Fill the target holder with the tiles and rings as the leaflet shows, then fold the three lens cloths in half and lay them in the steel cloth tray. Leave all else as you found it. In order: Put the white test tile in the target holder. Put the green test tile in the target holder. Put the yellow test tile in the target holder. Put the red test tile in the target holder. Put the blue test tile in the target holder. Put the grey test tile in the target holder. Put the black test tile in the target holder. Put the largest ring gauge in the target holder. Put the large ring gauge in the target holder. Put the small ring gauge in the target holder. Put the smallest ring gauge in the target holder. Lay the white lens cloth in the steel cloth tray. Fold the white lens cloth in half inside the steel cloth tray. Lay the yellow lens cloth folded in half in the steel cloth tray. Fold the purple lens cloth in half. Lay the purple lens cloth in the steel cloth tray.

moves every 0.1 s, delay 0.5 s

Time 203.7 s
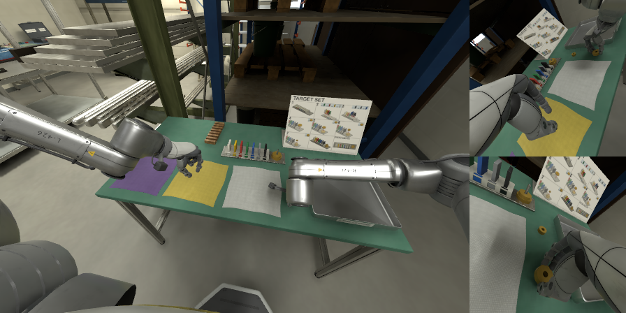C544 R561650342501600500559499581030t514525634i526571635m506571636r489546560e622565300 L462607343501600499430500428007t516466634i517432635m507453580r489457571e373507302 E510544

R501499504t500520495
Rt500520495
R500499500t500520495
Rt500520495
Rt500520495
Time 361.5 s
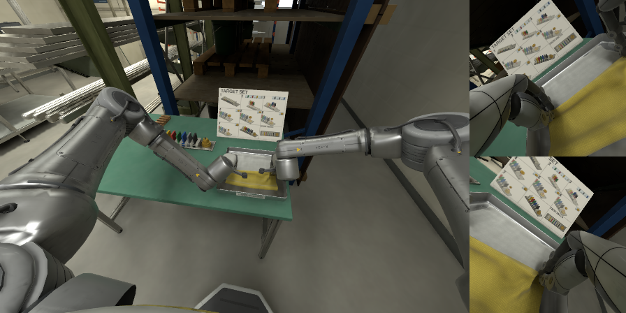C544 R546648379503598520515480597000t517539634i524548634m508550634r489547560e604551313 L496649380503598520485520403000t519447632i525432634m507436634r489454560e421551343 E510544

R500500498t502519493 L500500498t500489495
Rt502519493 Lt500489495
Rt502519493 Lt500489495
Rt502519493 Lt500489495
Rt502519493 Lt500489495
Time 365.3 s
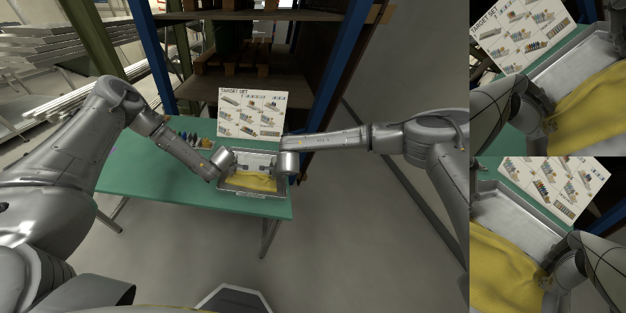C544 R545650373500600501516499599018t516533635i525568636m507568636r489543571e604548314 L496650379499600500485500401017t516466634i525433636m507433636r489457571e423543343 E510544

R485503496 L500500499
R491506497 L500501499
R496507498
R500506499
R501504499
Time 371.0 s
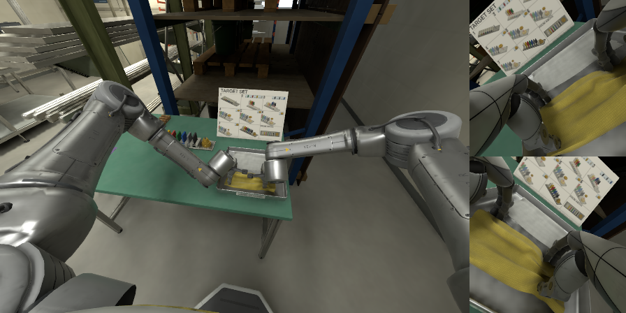C544 R534652366500600500514500599044t514525634i525584635m507586635r489544570e598550316 L495652375500600500485500401068t512492634i525409636m507407635r489456569e421545343 E510544

Rt498488500i500510500m500509500
Rt499491500i500508500m500508500
hold
Rt500502500i500499500m500499500 Lt500502499m500501500
R502499500t501507500i500494500m500494500 L500499500t500499499i500503500m500504500
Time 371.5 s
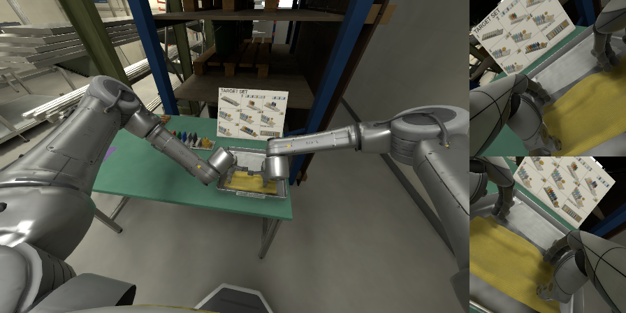C544 R534648365500600500514499599052t513517634i526586636m507586636r489544571e598548316 L495648375500600500485500401077t511495634i525402636m507402635r489456571e421543343 E510544

R504498500t502510500i500491500m500491500 L500498501t501495500i500507500m500508500
R507496501t502511500i500490500m500489500 L500496502t501491500i500510500m500510500
R510495502500501501500t502510500i500489500m500489500 L500495504t502489500i500511500m500511500
R513494503t502509500i500489500m500489500 L500494505t502489500i500511500m500511500
R513494503t501509500m500493500 L501494506t502489500i500511500m500511500e503496500
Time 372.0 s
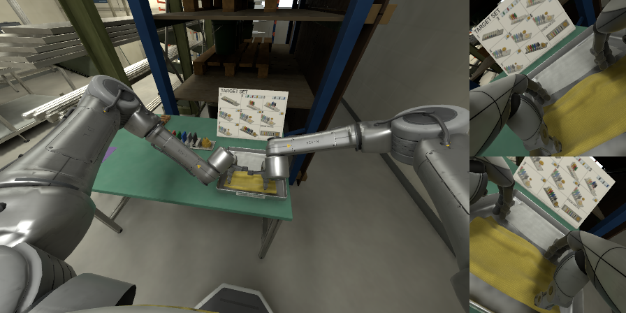C544 R534648365500600500514500599071t512507634i526595636m507595635r489544572e598548316 L495648375500600500485500401079t511496634i525402636m507401635r489456571e421543343 E510544

R511495502t500502500i500494500m500495500 L500495505t502490500i500511500m500511500e503496500
R509496502t500503500i500496500m500496500 L500496504t501491500i500506500m500505500e504497501
R506496501t500500499i500498500m500499500 L500496502t501492500i500506500m500505500
R504498500t500507499i499496499m500496499r500500499 L500498500t500499500
R503500499t500501500i500499500m500499500r500499500 Lt500502500i500501500m500501500
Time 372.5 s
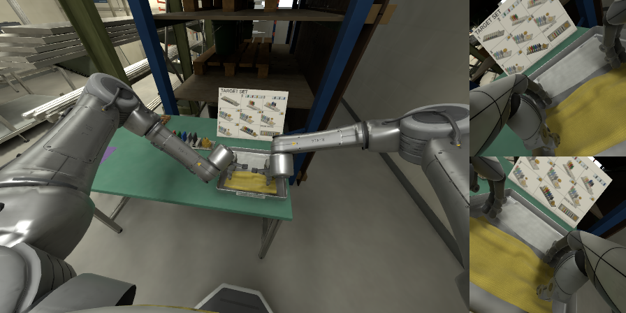C544 R539646367499600500515500599037t514524634i526577636m507577636r489544572e603546314 L495646377500600500485500401050t513484634i525417636m507417635r489456571e421541343 E510544

Rt500501500i500498499m500498499r500500499 L500498500t500500501i500501500m500501500
Ri500502500m500501500r500500501 Lt500498500i500502500m500501500
Ri500501500 Lt501490498i500506498m500505498r500500498
Rt500500501 Lt500498500i501500500m500501500r500501500
R500496500 L500496500501501500500t500499500i500498500
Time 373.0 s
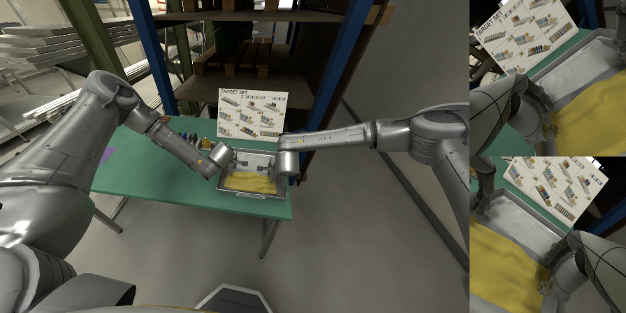C544 R542646368499600500515500599029t515528634i526572636m507573635r489544571e604545313 L495646379500600500485500401030t515473634i525427636m507427635r489456571e421541343 E510544

R501492502 L501493501m500498501r500500501
R503484505r500500499 L501485503
R504476509500500499500 L502478506
R506474515 L503475511
R507477520 L503476516e507482499
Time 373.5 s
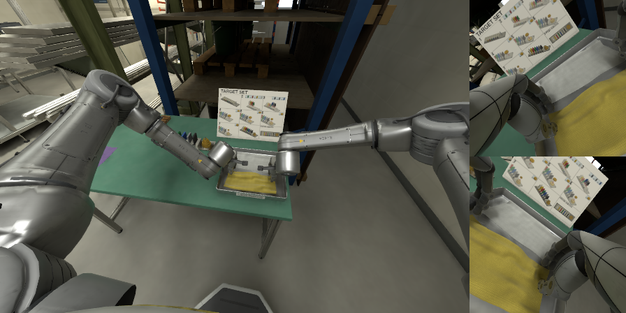C544 R543645368499600500515500599027t515529634i526572635m507572635r489543572e605545313 L495645379500600500485500401023t515469634i526430635m507430635r489457571e421540343 E510544

R508481525501500500500 L504481520e510485500
R509486527 L505485523e511491501
R508489524 L505488522e509495501
R506492519 L504491517e509497501
R504494513 L502494511
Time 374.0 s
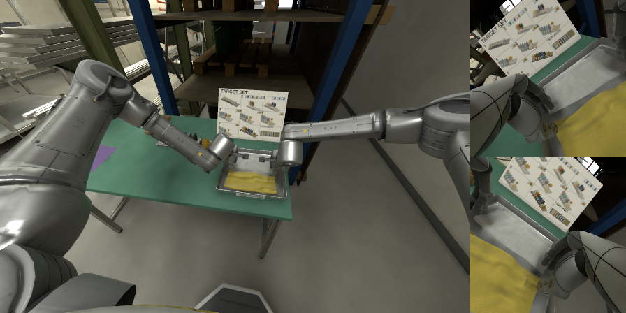C544 R545636374501600500515500599027t515529635i526572635m507572635r489543571e606538312 L496636384500600501484501401026t515470634i525428635m507428635r489457571e421532342 E510544

R503496508 L501496507
R501497503 L501497503
L500498500
R500499499
hold
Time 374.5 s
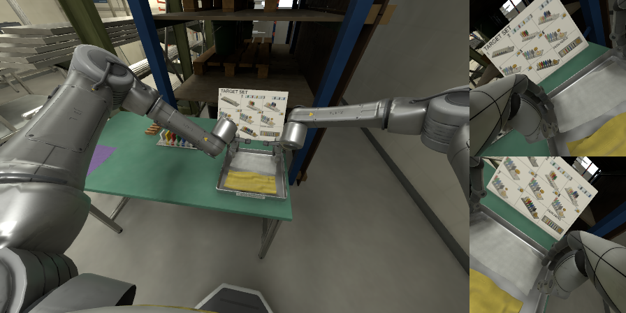C544 R549629387501600500515499599027t515529635i526572635m507572635r489543571e604536312 L498629395500600500484500401026t515470634i525428635m507428635r489457571e425528342 E510544

hold
B500502500
B500505500
B500510500
B500516501
B500521501
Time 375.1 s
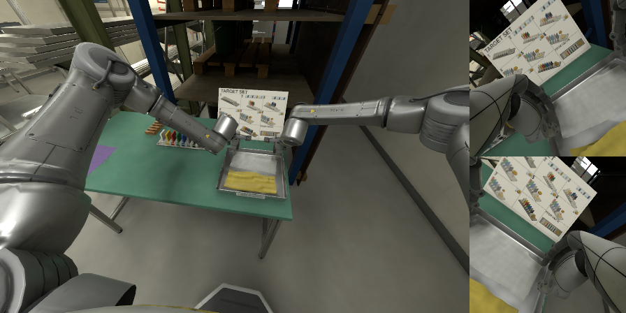C544 R549629389500600501515499599027t515529635i526572635m507572635r489543571e604536313 L499629396500600501484501401026t515470634i525428635m507428635r489457571e425528342 E510544

B500526500
B499530500
B499535501
B500539502
B500544501
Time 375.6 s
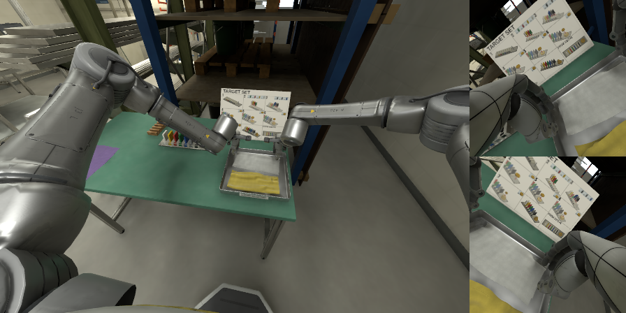C544 R549629389500600501515499599027t515529635i526572635m507572635r489543571e604536313 L498629396500600501484501401026t515470634i525428635m507428635r489457571e425528342 E510544

B499548501
B499552501
B500555502
L499499499 B500559502
B499562502
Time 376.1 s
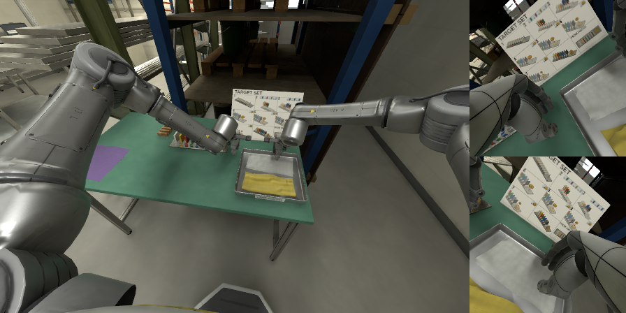C544 R549629389500600501515499599027t515529635i526572635m507572635r489543571e604536313 L498629396500600501484501401026t515470634i525428635m507428635r489457571e425528342 E510544

B499565502
B499567502
B499569502
B499571502
B499573502
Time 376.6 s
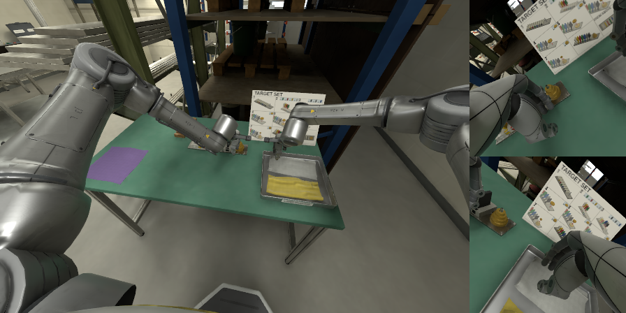C544 R549629389500600501515499599027t515529635i526572635m507572635r489543571e604536312 L499629396500600501484501401026t515470634i525428635m507428635r489457571e425528342 E510544

B499574502
B500575502
B500575502
B499575502
B499575502
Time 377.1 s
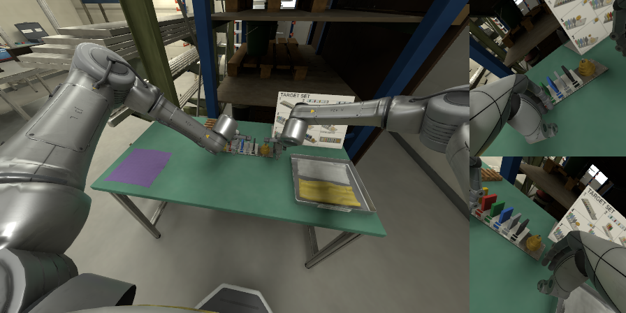C544 R549629389500600501515499599027t515529635i526572635m507572635r489543571e604536313 L499629396500600501484501401026t515470634i525428635m507428635r489457571e425528342 E510544

B499575502
B499575502
B499573502
B499571502
B499569502
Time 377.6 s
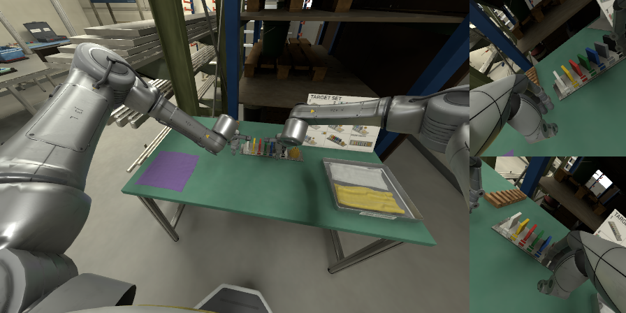C544 R549629388500600501515499599027t515529635i526572635m507572635r489543571e604536312 L499629396500600501484501401026t515470634i525428635m507428635r489457571e426528342 E510544

B499566502
B499565502
B500562502
B500558502
B499555501
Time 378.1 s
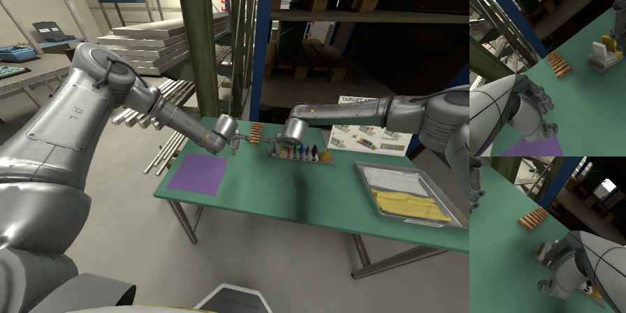C544 R550629388501600501515499599027t515529635i526572635m507572635r489543571e605536312 L499629396500600501484501401026t515470634i525428635m507428635r489457571e426528342 E510544

B499552501
B500548501
B500543501
B499539501
B499535501
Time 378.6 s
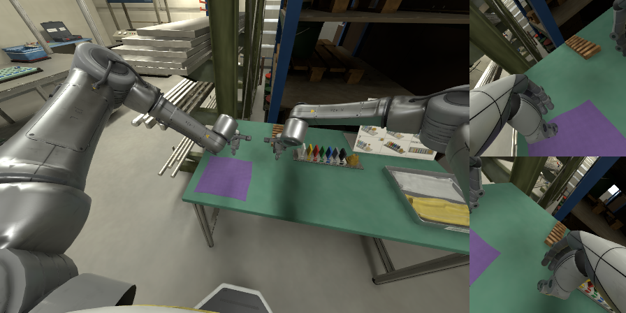C544 R550629388501600501515499599027t515529635i526572635m507572635r489543571e605536312 L499629396500600501484501401026t515470634i525428635m507428635r489457571e426528341 E510544

B500530501
B500525501
B500520501
B500516500
B500510500
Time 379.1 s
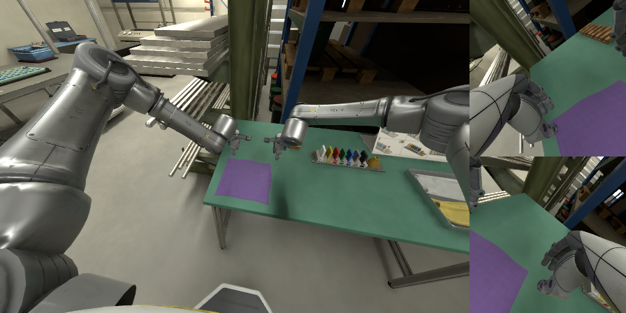C544 R550629388501600501515499599027t515529635i526572635m507572635r489543571e606536312 L499629396500600501484501401026t515470634i525428635m507428635r489457571e428528341 E510544

B500505500
hold
hold
hold
hold
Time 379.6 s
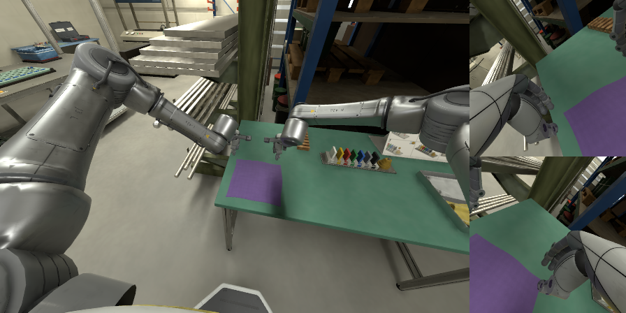C544 R550629388501600501515499599027t515529635i526572635m507572635r489543571e605536312 L499629396500600501484501401026t515470634i525428635m507428635r489457571e426528342 E510544

hold
R501502500 L501502500
R503506501 L504505502
R507512503500501500500 L507511505500501500500
R509517505500502500500 L510516508500502500500
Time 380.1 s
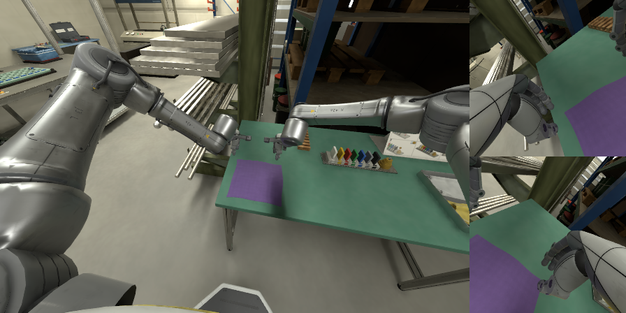C544 R549629389500600501515499599027t515529635i526572635m507572635r489543571e604536313 L499629396500600501484501401026t515470634i525428635m507428635r489457571e425528342 E510544

R510520506500502500500 L511519509
R509520506500502500500 L510520509500501500500
R509520505 L509520509501502500500e516521504
R508520505501501500500 L509520507e516519503
R506521503501501500500 L507520505
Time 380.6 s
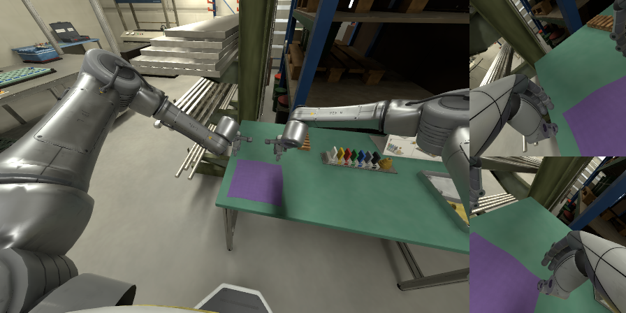C544 R552633390501600501516499599027t515529635i526572635m507572635r489543571e604538313 L501633398500600500483500401026t515470634i525428635m507428635r489457571e427531343 E510544

R504521501500501500500 L504521503
R502518500 L502519501
R500514499 L500515500
R499509499 L500510499
R500505498 L500505499
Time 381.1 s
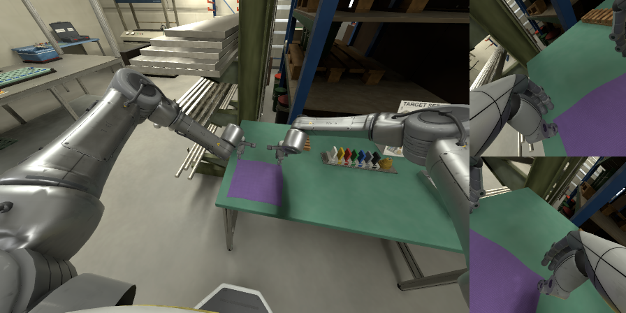C544 R556646394500600500519500598027t515529635i526572635m507572635r489543571e602548314 L506645404500600500481500402026t515470634i525428635m507428635r489457571e436542345 E510544

R501502499 L500502498
R500500499 L499500498500501500500
hold
hold
hold
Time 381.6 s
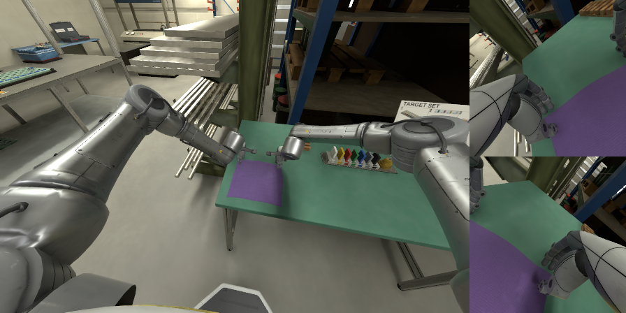C544 R557653394500600500520500598027t515529635i526572635m507572635r489543571e601553315 L507653404500600501481501402026t515470634i525428635m507428635r489457571e437550345 E510544

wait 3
R499498498
hold
hold
R500499499
R500500499 L500500499
R500502499 L500502499
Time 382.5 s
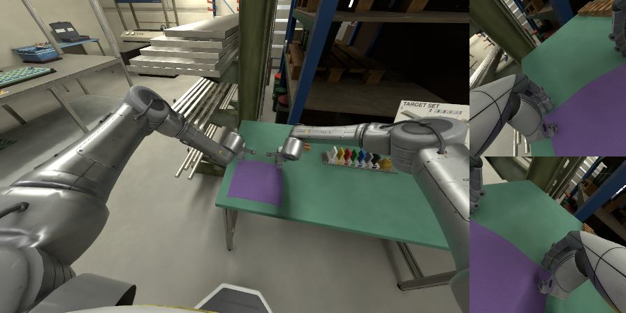C544 R557653394500600500520500598027t515529635i526572635m507572635r489543571e601553315 L507653404500600501480501402026t515470634i525428635m507428635r489457571e437550345 E510544

R500503499 L500503499
R499503499 L499504499
R499502498 L499503499
R499503498 L499504499
Lt500501501
hold
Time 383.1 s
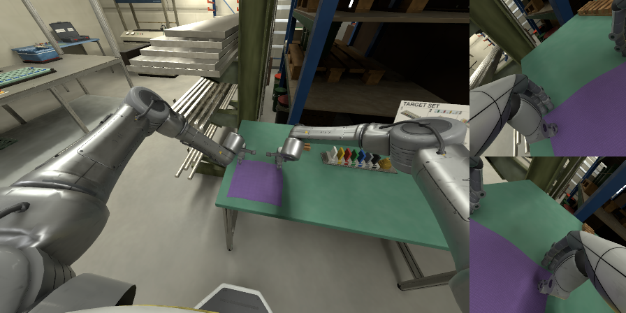C544 R557654394500600500520500598027t515529635i526572635m507572635r489543571e601554315 L507654404500600500480500402026t515470634i525428635m507428635r489457571e437551345 E510544

hold
Rt501504500i500497500m500497500 Lt500498500i500503500m500503500
R499503499t501505500i500495500m500496500 Lt501495500i500505500m500505500
Rm500496500 Lm500505500
Rt501506500i500495500m500496500 Li500505500m500505500
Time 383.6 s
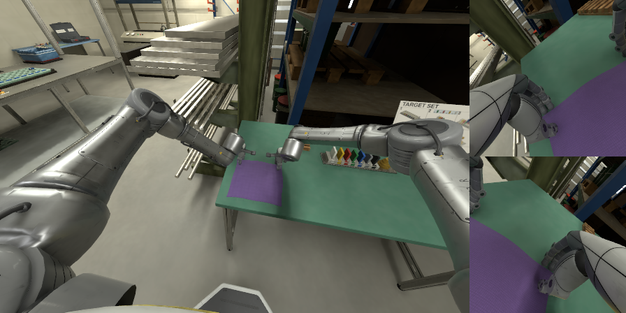C544 R557654395500600500520500598026t515530634i526572635m507572635r489543571e600555316 L507654405500600500480500402026t515470634i525428635m507428635r489457571e438552346 E510544

Rt501507499i500495500m500496500 Lt501494500i500505500m500505500
Ri500495500m500496500 Li500505500m500505500
Rt501504499i500495500m500495500 Lt500498500i500505500m500505500
Ri500495500m500495500 Li500505500m500505500
Ri500495500m500495500 Li500505500m500505500
Rt501503500i500494500m500494500 Li500506500m500505500
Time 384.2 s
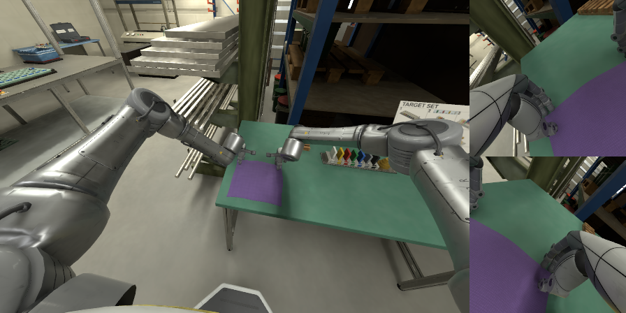C544 R557654395500600500520500598020t515531635i526567635m507568635r489543571e600555316 L507654405500600500480500402019t515469635i525433635m507433635r489457571e438551346 E510544

Ri500494500m500494500 Li500506500m500506500
Rt501504499i500494499m500493499 Li500507499m500506500
Ri500495499m500492499 Lt501494499i499503499m500501499
R499504499m500492499 Lt502486497i498506498m499503498r500500499
Rm500494498 Lt503478494i498507497m499506496r500500497
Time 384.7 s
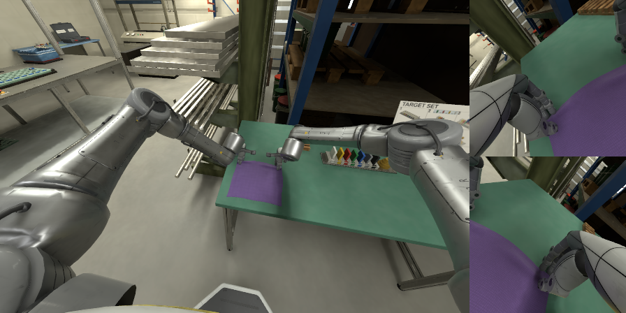C544 R557654395500600500520500598013t515531635i526559636m507562636r489543571e600555316 L507654405500600500480500402012t515469635i526441636m507442636r489457571e438551346 E510544

Rt501512497i498498499m499494496r500500499 Lt503474492i498507497m499509495
Rt502520495i497494498m498490494r500500497 Lt503477492r500500497
Rt503525492i497492496m498487493 Lt502480493r500500497
Rt502520494r500500497 Lt502481493r500500497
Rt501518494i499495498r500500497 Lt502481493r500500497
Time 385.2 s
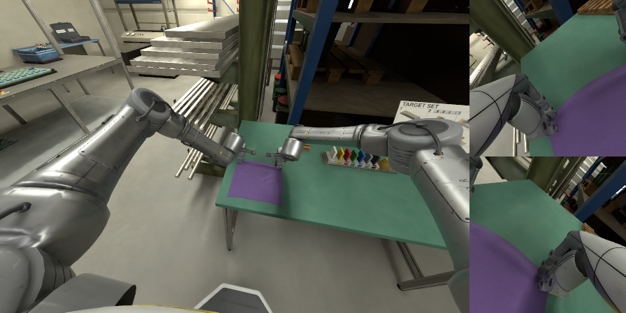C544 R557654395501600501520499598007t515531635i526552635m508557637r489543571e600555316 L507654405500600500480500402003t515468635i524450634m506447634r489456571e438551346 E510544

Rt501517494m500493496r500500497 Lt502481493i499505498r500499497
Rt501517494m500492496r500500497 Lt502481493r500499497
Rt502518494i497493497m499491496r500501497 Lt502481493r500499497
Rt502518494r500501497 Lt502480493m500507497
Rt502518493r500501497 Lt502480493r500499498
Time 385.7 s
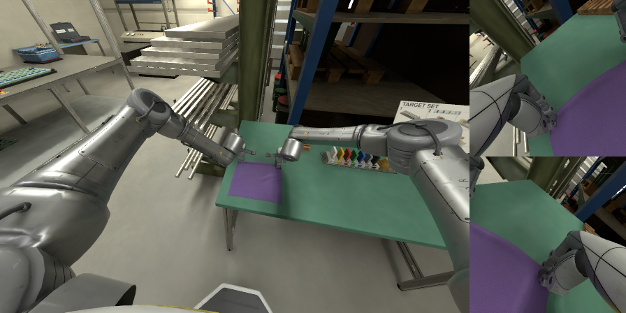C544 R557655395500600500520500598000t517540633i524548633m506553634r489544568e600555316 L507654405500600500480500402000t517461634i524452633m506450633r489456566e438552346 E510544

Rt502519493r500501498 Lt502480493m499507497
Rt502519493r500501498 Lt502479493i498505498r500498499
Rt502519493r500502499 Lt502479493
R502501499t502519493 L500502500t502479493
R502499499t502519493 L500500500t502479492m499508496
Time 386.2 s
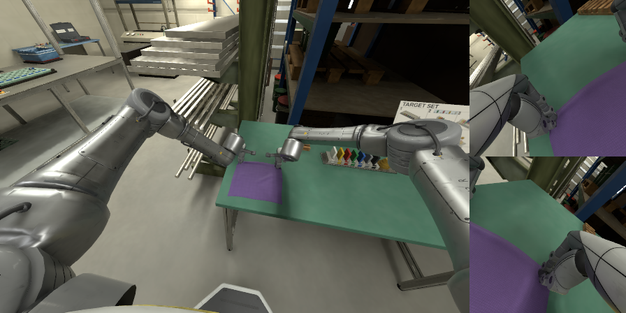C544 R556655395500600500520500598000t517540634i524548634m506552635r489544563e600555316 L507655405500600500480500402000t517461634i524453633m508450633r489455562e438552346 E510544

R502495499t502518493 L500496499501499500500t502479492i498506497
R502491499t502518493 L499492498t502479492
R501488497t502518493 L499488497t502479493
R500488496t502518494 L500487496500500499500t502479493
R499488495t502518494 L500488496t502480493
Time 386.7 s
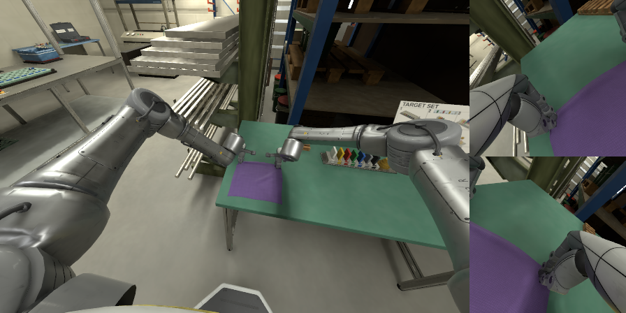C544 R557654394500600500520500598000t517540634i524548634m506552635r489547560e601555316 L507654405500600500480500402000t517461634i524452633m507450634r489453560e438551346 E510544

R499489496t502518494 L499490496t502480492
R499491497t502518493m500491495 L499491497t502480492
R499493498t502518493 L500493498t502480492
R499495498t502518493 L500495498t502480493
Rt502519493 Lt502480493
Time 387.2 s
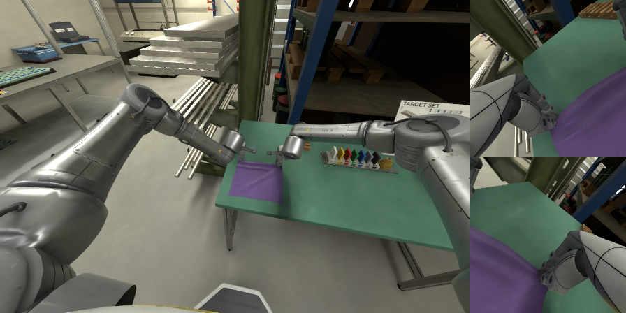C544 R557650393500600501520499598000t517541633i525549634m506551635r489547560e602551314 L507650403501600501481501402000t517460634i524451634m508449634r489453560e435548345 E510544

Rt502518493 Lt502480493
Rt502518493 Lt502480492
Rt502518493 Lt502480492
R500499498t502518493i498495497m499498498 Lt502480492
Rt502518493i498495497 Lt502480492
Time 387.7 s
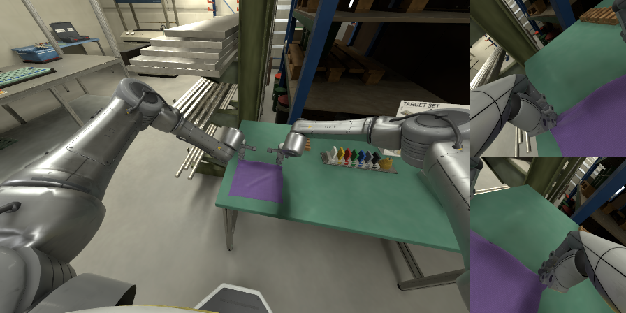C544 R557646392500600500520499598000t517542633i525550634m507547633r489547560e603548314 L507646402501600501481501402000t517460634i524451634m508449634r489453560e434545345 E510544

Rt502518493i498495497 Lt502480493
R499498498t501510497i499498499m499501500r500501498 L500498498t502480493
R499496496t500501500i501503501m499505502 L499495496t502480493
R498491493t500500499r500499501 L498491493t502480492
R497486489i501503500r500498504 L498486489t502480492
R496482487t500501499i501503500r500498505 L498482487t502480492
R497480486i501503500 L497481486t502480492
R497481486r500499502 L497481486t502480493
R497481488 L498480487t502480493e498483498
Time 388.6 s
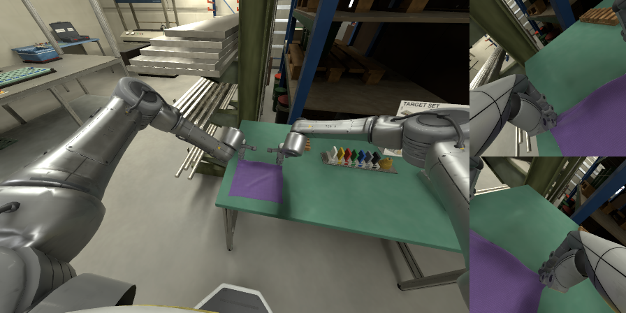C544 R556645391500600500520500598000t517542634i525551635m506551634r489547559e604547313 L507645401501600501481501402000t517460634i524451634m508449635r489453560e433544345 E510544

R497480488 L498480488499500501500t502480493e501482498
R497480488m500499500r500500501 L497480489t502480492e497482497
R498480488 L497480488t502480492e496485497
R498480488 L497480488t502480492e497486497
R498479489500500500500 L498480489t502480492e496484496
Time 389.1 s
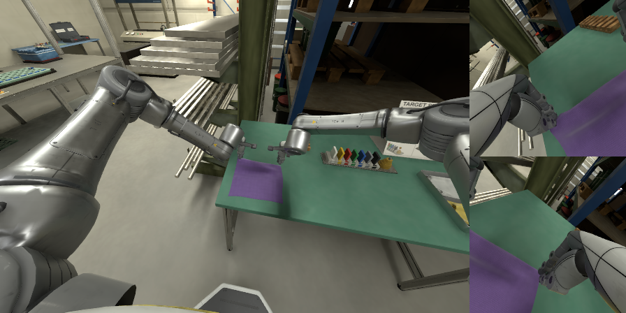C544 R555636385500600501520499598000t517540633i525551634m506553635r489545564e608539311 L506636395501600501481501402000t517460634i524451634m508449635r489453560e429536344 E510544

R498479490 L498479490t502480493e497484496
R498479491 L498478491t502480493e498485496
R498478492t500503500 L499478492t502480493e499485496
R498478493 L499478493t502480492e498484495
R499477494 L498478494t502480492e498485495
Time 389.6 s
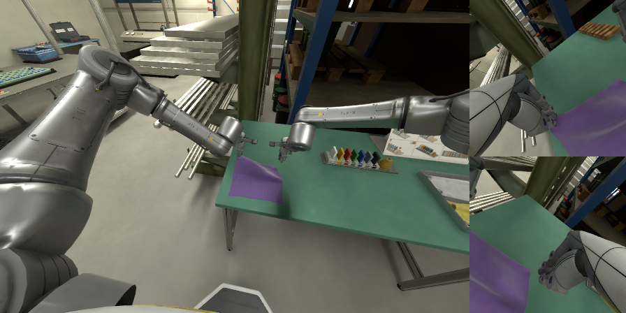C544 R554626380500600501520499598000t517540633i525551634m506552635r489545565e610533308 L505627390500600501481501402000t517460634i524451634m508449635r489453560e426528342 E510544

R499478494 L499477494t502480492e497483494
R498477495 L499477495t502480492e499484494
R499478496 L499477495t502480492e499485494
R499477496 L500477496t502480493e499485494
R499477497 L500477497t502480493e500485494
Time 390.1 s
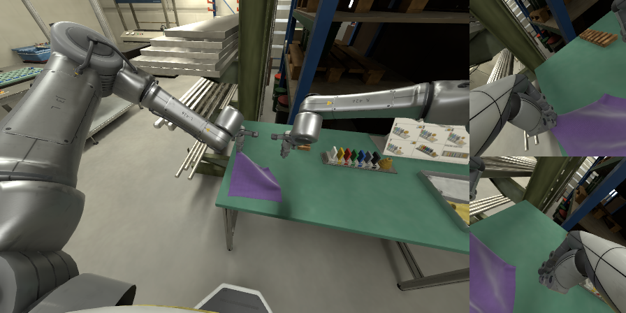C544 R553615376500600501520499598000t517540634i525551635m506552635r489545565e612526305 L504615386500600501481501402000t517460634i524451634m508449635r489453560e424519339 E510544

R500477498 L499477499t502480493e500485494
R500477500 L499476500t502480492e500486494
R500477501 L500477500t502480492e501487494
R500477501 L501477501t502480492e502488494
R500477501 L501477502t502480492e502488494
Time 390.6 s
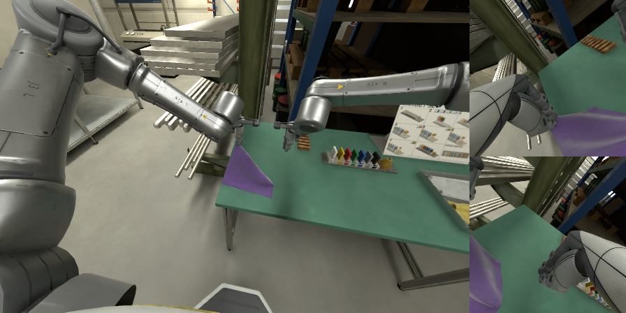C544 R552602374500600501520499598000t517541634i525551635m506552635r489545565e614517301 L504602384500600500481500402000t517460634i524451634m508449635r489453560e422508335 E510544

R500479502 L500478502t502480493e502489495
R501482502 L500482501t502480493e501491496
R500487501 L500487501t502480493e501494497
R500491500 L500491500t502480492
R500495499 L500494500t502480492
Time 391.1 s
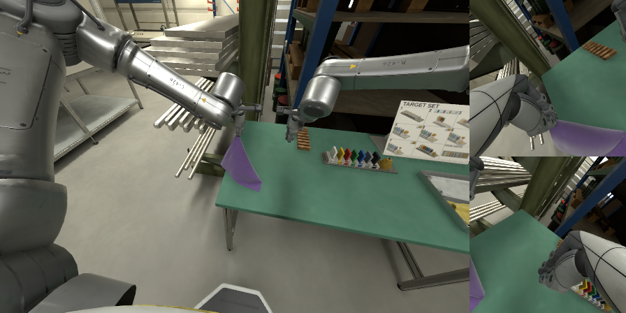C544 R553590374500600501520499598000t517541634i525551635m506552635r489545565e615512298 L504590384500600500481500402000t517460634i524451634m508449635r489453560e421500331 E510544

Lt502480492
R499499499 Lt502480492
Lt502480492
Lt502480493
Lt502480493
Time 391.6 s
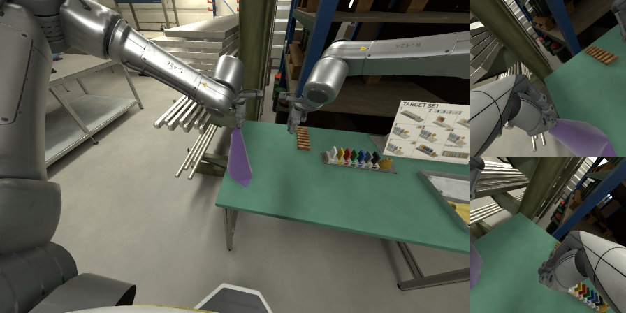C544 R553583375500600501520499598000t517541634i525551635m506552635r489545565e615509297 L504583385500600500481500402000t517460634i524451634m508449635r489453560e421497329 E510544

Lt502480493
R500495499e499497502 L499495498t502480492e501497501
R500487499e499490502 L499487499t502480492e501490501
R499479498e499483502 L500479499t502480492e502483501
R499474498e499480501 L500474498t502480492e502479500
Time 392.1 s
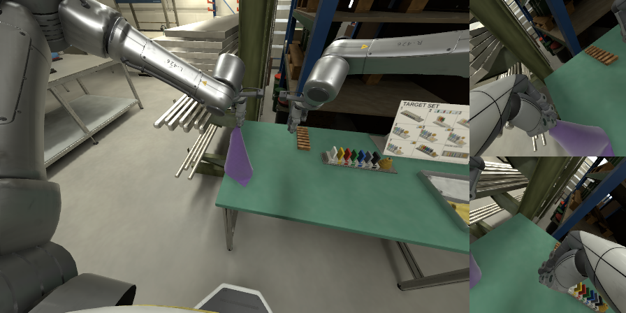C544 R553583375500600501520499598000t517541634i525551635m506552635r489545565e614509297 L504583385500600500481500402000t517460634i524451634m508449635r489453560e421497329 E510544

R500475498e499481501 L500474498t502480492e501480500
R500479499e499483502 L500478499t502480493e501482501
R500480499e499483502 L500480499t502480493e502482502
R500480499e499482502 L499480499t502480493e502482502
R499480499e499483502 L499480499t502480492e502482502
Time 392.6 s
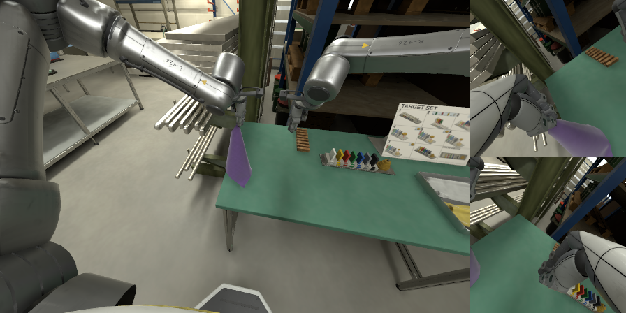C544 R553582375500600501520499598000t517541634i525551635m506552635r489545565e614507297 L504582385500600500481500402000t517460634i524451634m508449635r489453560e421495328 E510544

R499481499e499483503 L499481499t502480492e502483502
R499485498e499485504 L500486498t502480492e503485504
Ri500502500e499492503 L500493498t502480492
Lt502480492
Lt502480493
